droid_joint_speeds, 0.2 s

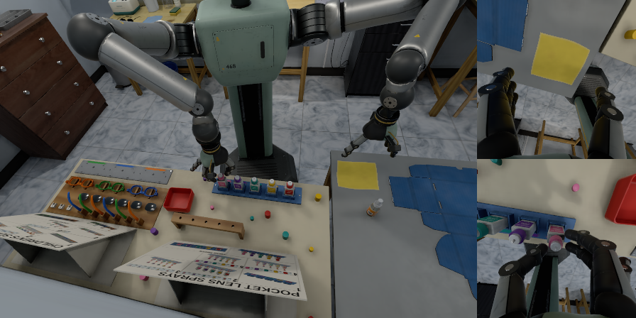R joints 124 22 -132 120 -51 14 -90, 446 -122 858, 0 0 -100, 3 -100 0, 28, tips 0 -23 145, 23 22 146, 0 22 146, -23 102 129. L joints 138 68 -141 121 -77 11 -131, 418 393 890, -1 0 -100, 4 -100 0, 126, tips 0 76 145, 23 -74 147, 0 -74 147, -23 -74 147. Torso joints 649. Base. Camera 916 24 1557, -60 -9 -79, 1 99 -12

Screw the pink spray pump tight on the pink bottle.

[-0.03, 0.08, 0.02, 0.03, -0.04, -0.09, -2.32, 0.84, 0.000, 0.025, 0.000, 0.000, -0.025, 0.000, 0.000, -0.021, 0.000, 0.000, 0.000, 0.000, -0.02, 0.00, -0.01, 0.00, 0.02, -0.01, 0.00, 0.00, 0.000, 0.000, 0.000, 0.000, 0.000, 0.000, 0.000, 0.000, 0.000, 0.000, 0.000, 0.000, 0.007, 0.000, 0.000, 0.00]
